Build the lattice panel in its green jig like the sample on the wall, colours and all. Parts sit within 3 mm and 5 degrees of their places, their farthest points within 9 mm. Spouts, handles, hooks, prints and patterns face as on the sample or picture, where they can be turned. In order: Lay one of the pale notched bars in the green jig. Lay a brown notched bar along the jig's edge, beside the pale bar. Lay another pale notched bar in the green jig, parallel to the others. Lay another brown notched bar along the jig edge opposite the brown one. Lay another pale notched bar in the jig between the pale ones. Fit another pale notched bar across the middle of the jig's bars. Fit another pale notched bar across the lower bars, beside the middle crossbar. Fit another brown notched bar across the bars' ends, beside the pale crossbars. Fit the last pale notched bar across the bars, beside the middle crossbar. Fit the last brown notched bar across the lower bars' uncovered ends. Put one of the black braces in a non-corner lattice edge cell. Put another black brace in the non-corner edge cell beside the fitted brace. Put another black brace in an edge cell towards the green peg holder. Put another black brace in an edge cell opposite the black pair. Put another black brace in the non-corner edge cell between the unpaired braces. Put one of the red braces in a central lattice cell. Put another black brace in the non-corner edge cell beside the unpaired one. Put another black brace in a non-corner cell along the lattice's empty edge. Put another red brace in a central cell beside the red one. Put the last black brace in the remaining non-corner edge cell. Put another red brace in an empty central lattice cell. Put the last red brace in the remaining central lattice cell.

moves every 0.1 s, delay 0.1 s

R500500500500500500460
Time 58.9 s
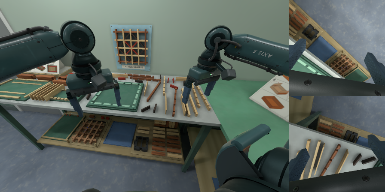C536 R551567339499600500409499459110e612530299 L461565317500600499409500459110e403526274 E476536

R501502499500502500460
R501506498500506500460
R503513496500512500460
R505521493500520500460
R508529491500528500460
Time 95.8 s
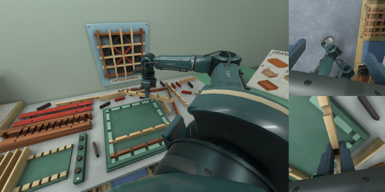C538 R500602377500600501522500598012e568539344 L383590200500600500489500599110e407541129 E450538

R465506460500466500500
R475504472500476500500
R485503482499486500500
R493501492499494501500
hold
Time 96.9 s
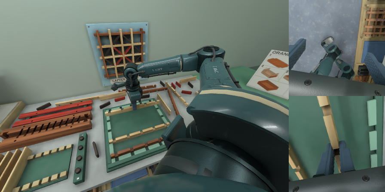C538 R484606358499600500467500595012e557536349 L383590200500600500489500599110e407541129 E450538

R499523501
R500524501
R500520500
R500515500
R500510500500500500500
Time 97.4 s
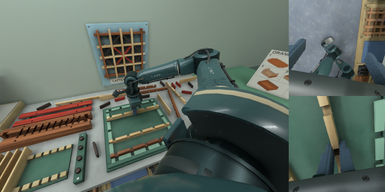C538 R483617359499600500467500595012e555539350 L383590200500600500489500599110e407541129 E450538

R501507501
R501504501
hold
hold
R501502500500500500514
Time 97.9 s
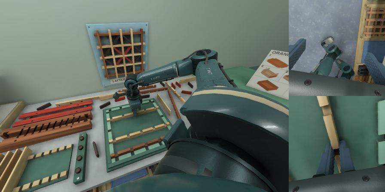C538 R483619359499600500467500595012e554539351 L383590200500600500489500599110e407541129 E450538

R500501500
R500500500
R499498500
R500493500
R500488500
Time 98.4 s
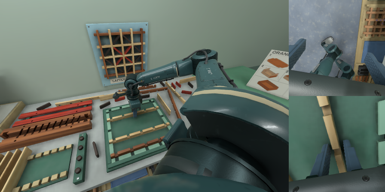C538 R483618359499600500467500595026e554539350 L383590200500600500489500599110e407541129 E450538

R500480502
R501476506501500500503
R502479518502500500500
R503486531503501501500e501494499
R504494548504502502500
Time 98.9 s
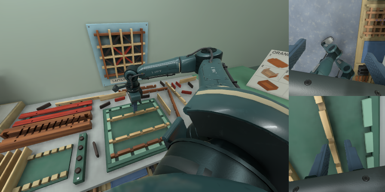C538 R484609364499600502468498595029e557537350 L383590200500600500489500599110e407541129 E450538

R505498561506502502500
R507501568507501502500
R507500571507501502500
R507500572507502502500
R506500572508502503500
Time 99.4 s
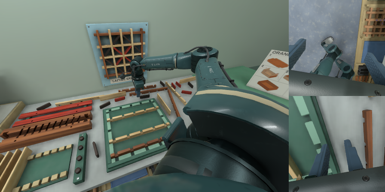C538 R487608396495599512471488595029e553537350 L383590200500600500489500599110e407541129 E450538

R506500567508502502500e472501506
R506500560507501502500
R504504546505501502500
R503511531504501501500
R500513516
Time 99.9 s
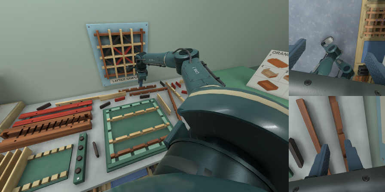C538 R490610426492597522474476594029e537540354 L383590200500600500489500599110e407541129 E450538

R500512506
R499507501
hold
hold
hold
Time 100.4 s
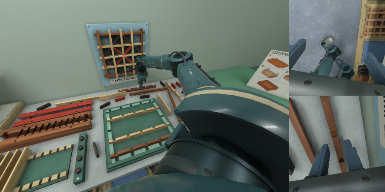C538 R490613428492597523474475593029e535542354 L383590200500600500489500599110e407541129 E450538

R501505501
R500511501
R499516502499499500500
R499516503
R500513502
R500507501500500500472
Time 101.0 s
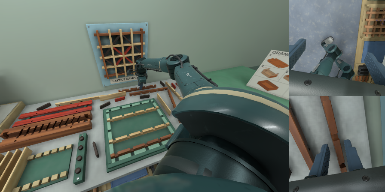C538 R490618429492597523474476593029e532545354 L383590200500600500489500599110e407541129 E450538

hold
hold
hold
hold
hold
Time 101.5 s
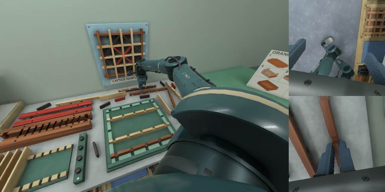C538 R490620429492597523474476593011e531546354 L383590200500600500489500599110e407541129 E450538

hold
R500496500
R500490500
R500478500
R500470499
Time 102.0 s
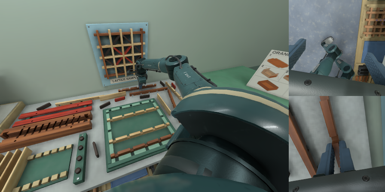C538 R490617429492597523473476593011e532545354 L383590200500600500489500599110e407541129 E450538

R500469494
R499474487499500500500
R497484474496499499500
R494492460494499498500
R493497446493499498500
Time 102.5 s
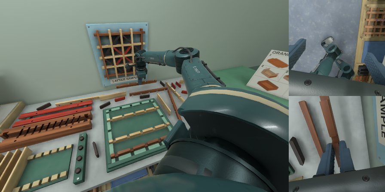C538 R489605419493598518472480594011e542537353 L383590200500600500489500599110e407541129 E450538

R491498437492498498500e525492495
R491499432491498498500e521493495
R491499431490498497500
R492499438491498497500
R493499449493498498500
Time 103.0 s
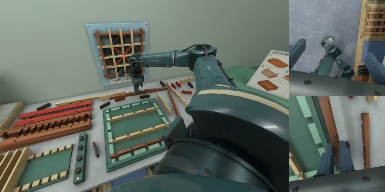C538 R485604389497600506469493595011e551535351 L383590200500600500489500599110e407541129 E450538

R495499464495499499500
R497500477496499499500
R498500489
hold
hold
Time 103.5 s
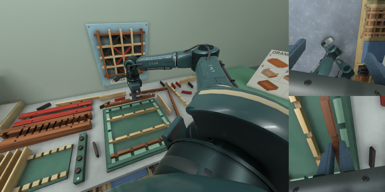C538 R483603375498600499467500594011e553535350 L383590200500600500489500599110e407541129 E450538

hold
R500504500
R500509500
R500518501499501500500
R499524501
R500524500
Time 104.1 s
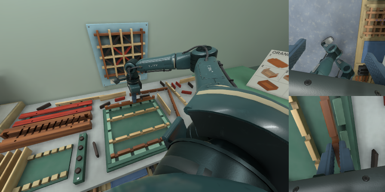C538 R482610376499600498468501595011e552537351 L383590200500600500489500599110e407541129 E450538

R500520500
R500514500
R500511500
R501508501
R502505501
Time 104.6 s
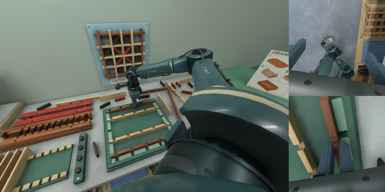C538 R482617376498600498468501595011e550539351 L383590200500600500489500599110e407541129 E450538

R502504501
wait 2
R501502500500500500514
R500501500
R500500500
R499497500
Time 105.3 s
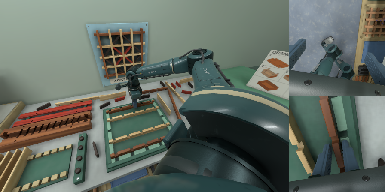C538 R482617375498600498468501595025e551539351 L383590200500600500489500599110e407541129 E450538

R499493500
R500489500e502494499
R504482502500502500500e505491498
R510478505500506500503e512493496
R522483512500514500500
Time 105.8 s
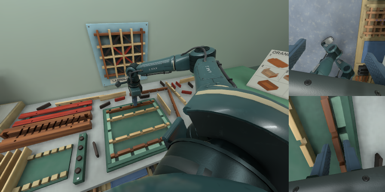C538 R484610377497600499471501596027e553536350 L383590200500600500489500599110e407541129 E450538

R535492519500522499500
R547497527500530499500
R555499531500535499500
R561501533500538499500
R562501533500538499500
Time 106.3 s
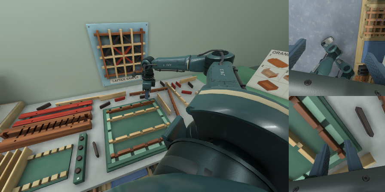C538 R509608390498600499524501597028e568540344 L383590200500600500489500599110e407541129 E450538

R561501533500538499500
R561500534500538499500
R562501534500538499500
R560500534500538499500
R554501530501534499500
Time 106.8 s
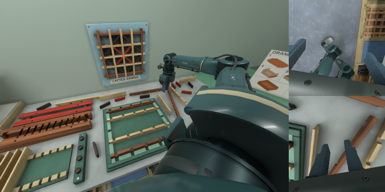C538 R541608407499600500580501560028e575542340 L383590200500600500489500599110e407541129 E450538

R545502526501528499500
R531508518501519499500
R519514511500512499500
R508516505
R502513502
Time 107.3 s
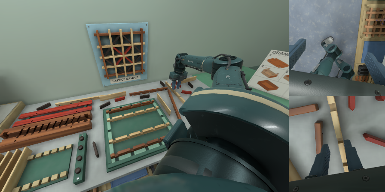C538 R556613415500600500595500531028e571542343 L383590200500600500489500599110e407541129 E450538

R499507500501500500500
hold
R500500500
hold
R500501500
R501505500
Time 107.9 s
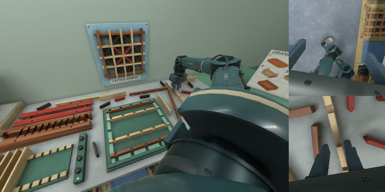C538 R556614415500600501595500531028e571542343 L383590200500600500489500599110e407541129 E450538

R502510500
R502514500
R502516500
R501512500
R500507500500500500472
